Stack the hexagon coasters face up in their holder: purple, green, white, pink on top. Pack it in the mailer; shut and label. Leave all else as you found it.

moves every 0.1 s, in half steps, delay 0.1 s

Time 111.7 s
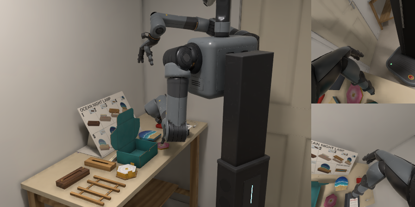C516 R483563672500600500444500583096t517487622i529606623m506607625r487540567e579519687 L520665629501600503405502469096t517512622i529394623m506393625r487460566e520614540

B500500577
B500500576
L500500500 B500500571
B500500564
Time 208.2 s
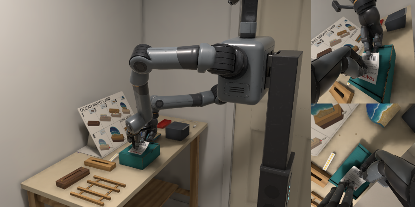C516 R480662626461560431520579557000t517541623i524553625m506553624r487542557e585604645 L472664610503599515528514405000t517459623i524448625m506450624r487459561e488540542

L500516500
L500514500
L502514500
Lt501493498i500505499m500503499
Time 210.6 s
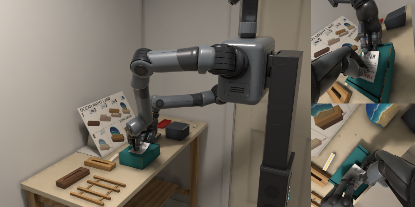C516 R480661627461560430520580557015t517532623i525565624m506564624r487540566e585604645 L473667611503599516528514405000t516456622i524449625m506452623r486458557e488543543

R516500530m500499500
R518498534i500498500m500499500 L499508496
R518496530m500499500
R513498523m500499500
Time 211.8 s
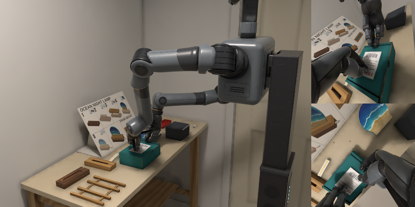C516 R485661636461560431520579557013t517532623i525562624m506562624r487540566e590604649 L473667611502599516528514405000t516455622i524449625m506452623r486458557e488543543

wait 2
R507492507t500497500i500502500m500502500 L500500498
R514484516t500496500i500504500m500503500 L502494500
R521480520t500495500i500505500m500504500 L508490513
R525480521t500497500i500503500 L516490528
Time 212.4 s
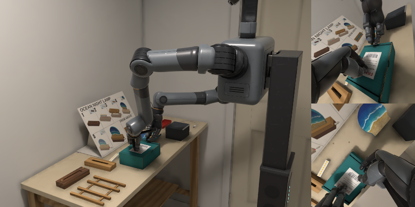C516 R487659638461560431521579558017t517530623i525563624m506563624r487540566e592605650 L473667610503599515528514405000t516456622i524449625m506452623r486458557e488542543

R525480523t500496500i500504500m500505500 L521496536
R523478521m500503500e522496517 L521502536
R525478519t500495500i500505500m500505500e522496517 L511510521
R522478517t500497500i500502500m500502500e524498515 L503516506
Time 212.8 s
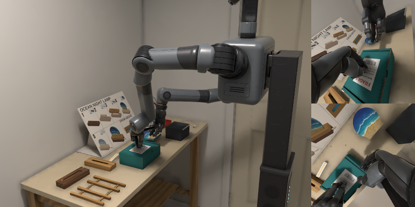C516 R492654642460560431520579558026t517526623i525568624m506568624r487540566e597604653 L477666617503599515528514405000t516456622i524449625m506452623r486458557e490542550

R524478515t500494500i500505500m500505500 Lt504477488i499514493m500509494r500499498
R526478515t500497500i500502500m500503500 Lt504477489m500509495
R526476515t500494500i501506500m500506500 L500500498t505474487i499516493m500511494
R528476513t500498500i500502500m500502500 L502492500
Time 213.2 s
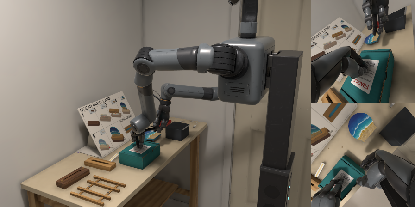C516 R498649646460560431520579558036t516520623i526573625m506573624r487540566e603604656 L477667618502599516528514405000t516455622i524448625m506452623r486457555e491543551

R530476510t500494500i501506500m500506500 L508490513r500500501
R532474510t500498500i500502500m500502500 L513490527t504477489i499515493m500510494
R532474510t500493500i501506500m500506500 L518496534t504478489m500509494r500501501
R530474510t500498500i500502500m500502500 L518502530r500501501
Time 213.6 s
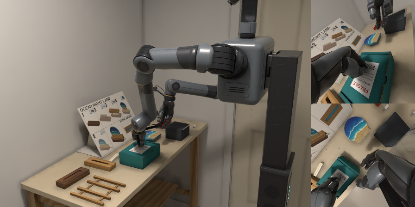C516 R504644649460560431520579558046t516516623i526578625m506579625r487540566e609604658 L478665621503599515528514405000t516455622i524448625m506452623r486457556e492541554

R527478509t500494500i501506500m500506500 L512512519t504476488i499515493m500510494
R523482507 L503516506t505475487i499516493m500511494
R512490502 L500512498t503481491i499512495m500507496r500499498
R502496500 Lm500507496
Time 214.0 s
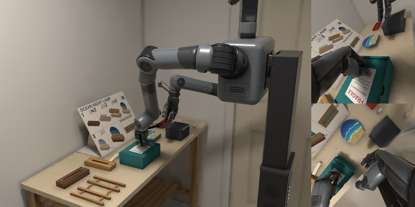C516 R511639651460560431520579557057t516510623i527584625m506584625r487540566e614604659 L481667626503599515528514405000t516455622i524448625m506452623r486458557e494543558

Lt504475488i499516493m500510494r500499499
Lt505474487m500511494r500500501
Li499516492
Lt504477488i499516493m500510494
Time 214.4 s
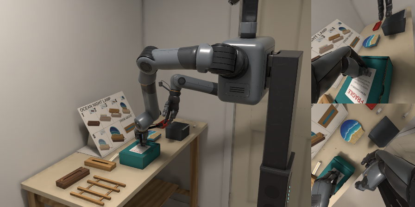C516 R511638651461560431520579557059t516509623i527585625m506585625r487540566e615603659 L481667626502599516528514405000t516455622i524448625m506452623r486457556e494543558

L500506498i499515493
L500492498t503484492i499511495m500505496r500501503
L499478496t501496498i500503498m500499500r500501505
L497466494t501510502i501493500m500490502r500503507
L498462486t500506502i500497500m500494502r500501506
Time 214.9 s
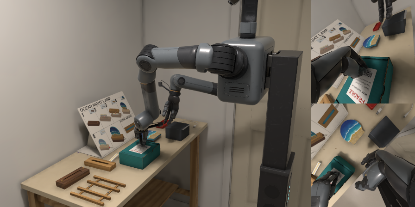C516 R511638651461560431520579557059t516509623i527585625m506585625r487540566e615604659 L481665625503599515528514405000t516456622i524447625m506450623r487458559e494541558

L496462466t500511501i501493500m500490501r500501505
L492466449t500504500i500498500m500497500r500500503
L491468441t500508500i501493500m500493500
L490468437t500503500i500498500m500498500
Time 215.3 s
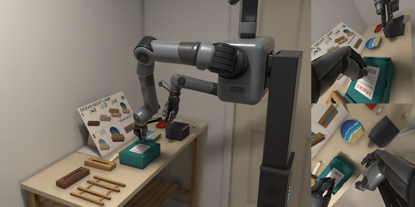C516 R511638651461560431520579557059t516509623i527585625m506585625r487540566e615603659 L480657619502599515528514405007t517465623i525441625m506441624r487459566e491532552

L490468437t500507500i501493500m500493500
L490468437t500502500i500498500m500498500
L490468437t500507500i501493500m500493500
L490468437t500502500i500498500m500498500
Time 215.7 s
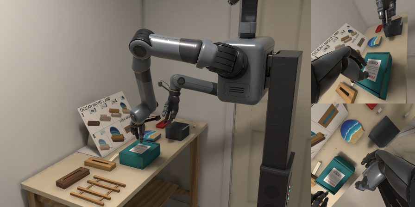C516 R511638651461560431520579557059t516509623i527585625m506585625r487540566e615603659 L477650605502599515528514405019t517471623i525435625m506435624r487459566e488524539

L490470437t500507500i501494500m500494500
L491472441500500500500t500502500i500498500m500498500
L492476453t500505500i500495500m500495500
L494482467
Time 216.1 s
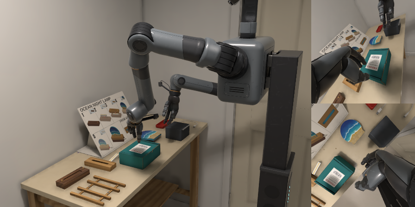C516 R511638651461560431520579557059t516509623i527585625m506585625r487540566e615603659 L475643591502599516528514405030t517476623i526430625m506430624r487459566e488518524

L498490484
L499498496
hold
hold
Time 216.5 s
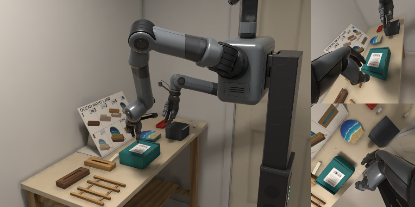C516 R511638651461560431520579557059t516509623i527585625m506585625r487540566e615603659 L475640586502599516528514405036t516479623i526427625m506427624r487459566e489516519

hold
hold
hold
hold
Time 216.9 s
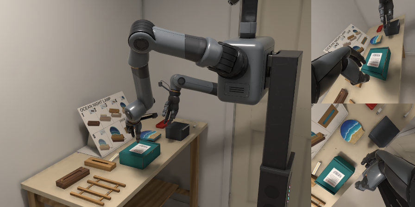C516 R511638651461560431520579557059t516509623i527585625m506585625r487540566e615603659 L475641587503599515528514405036t516479623i526427625m506427624r487459566e489516519

hold
hold
hold
hold
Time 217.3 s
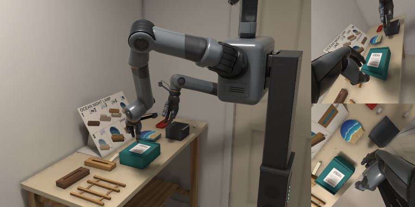C516 R511638651461560431520579557059t516509623i527585625m506585625r487540566e615603659 L475641587503599515528514405036t516479623i526427625m506427624r487459566e489516519

done
